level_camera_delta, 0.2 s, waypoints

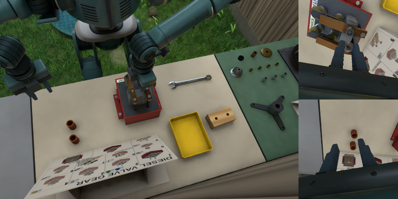R -319 641 322, -1 100 0, 82 1 58, 40. L 9 663 369, 0 100 0, 40 0 -92, 16. Base. Camera 881, 5 90 43, 100 -5 0

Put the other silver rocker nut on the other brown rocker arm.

R500501500501501500500 L467509494499483501491 B500500500
